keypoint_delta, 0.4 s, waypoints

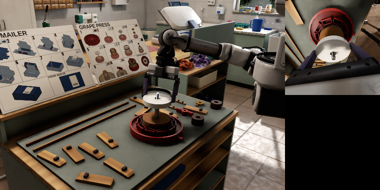R 70 376 917, -13 96 -25, 90 1 -44, 106. Base. Camera 1412, 1 37 93, 100 -2 0

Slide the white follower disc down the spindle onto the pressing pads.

R500553500509500496491500505 B500500500
